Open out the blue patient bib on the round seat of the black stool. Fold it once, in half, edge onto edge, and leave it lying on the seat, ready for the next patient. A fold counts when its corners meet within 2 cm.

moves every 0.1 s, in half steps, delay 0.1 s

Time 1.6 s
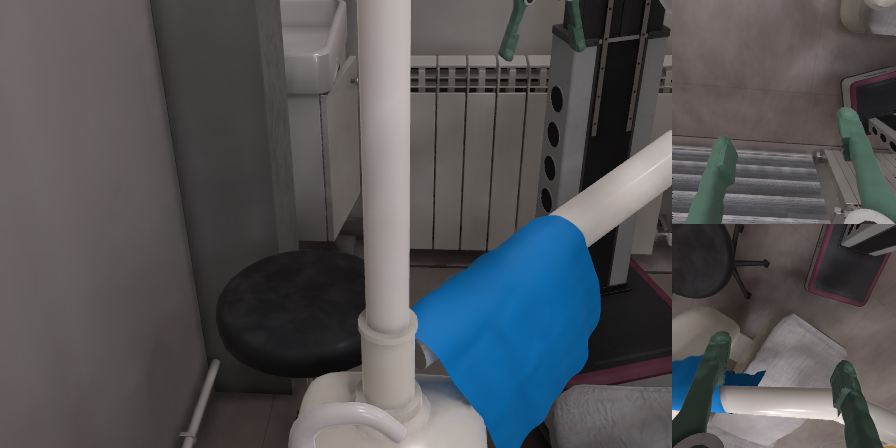C531 R575616557500600500597500524100e526539584 L801616569500600500403500477100e763580614

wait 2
R501502498504506498460e489524503
R502502497507514493500
R503504495512522488500
R503506495514528485500e490526505
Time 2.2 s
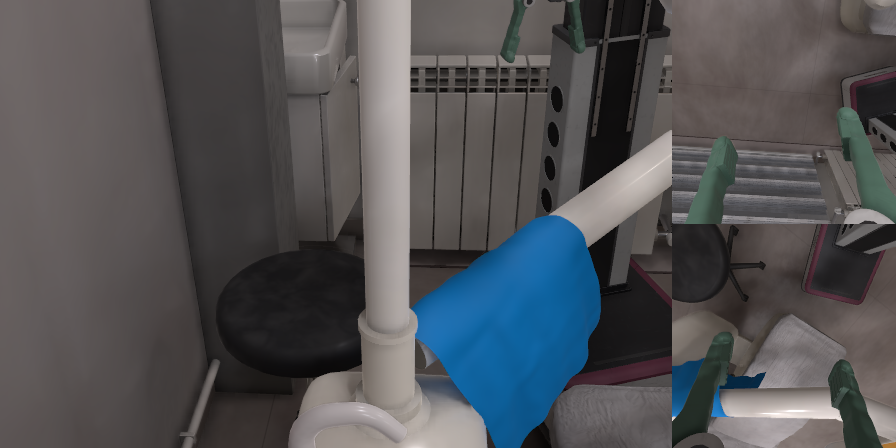C531 R575616557503600503598497519092e525543584 L801616569500600500403500477100e763580614

R505506496517530484500
R507504497518528483500
R508504495518526483500
R508504495519526481500
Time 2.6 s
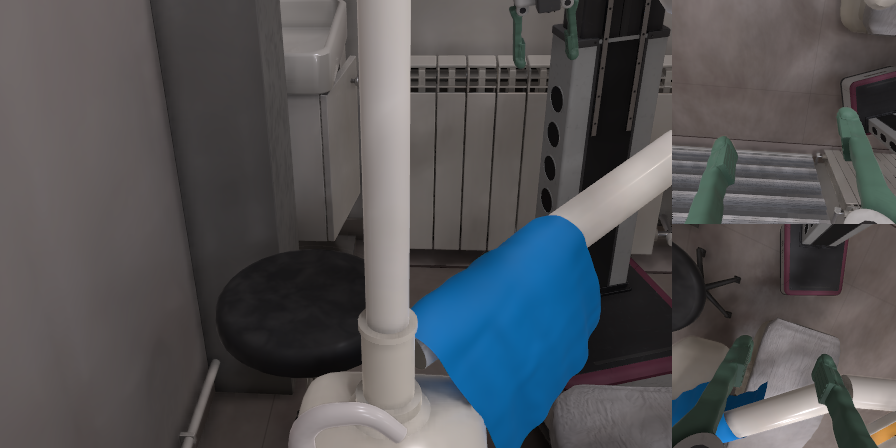C531 R576617555517598513599484496060e523551586 L801616569500600500403500477100e763580614

R509502496519526481500
R508500498519526481500
R508500498520524479500
R509500496520524479500
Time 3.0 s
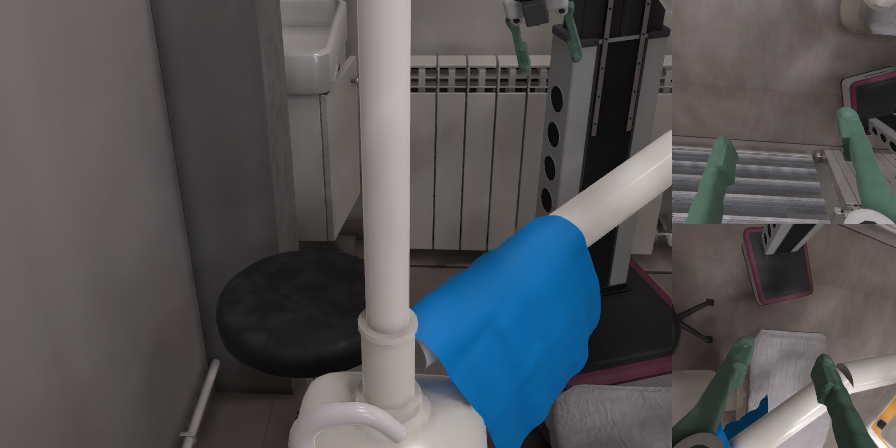C531 R578618555534591522592472473060e522560588 L801616569500600500403500477100e763580614

R509500496520524479500
R509500496520522479500
R509498496521520478500
R509496496521520478500
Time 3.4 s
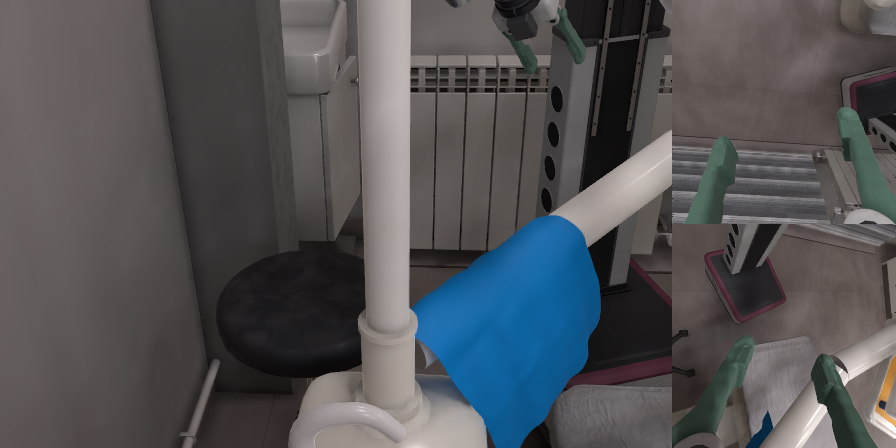C531 R580618554553580528580464452060e522570590 L801616569500600500403500477100e763580614

R508496495521522478500
R505496496519520477500
R505496496520520475500
R506496494520520475500
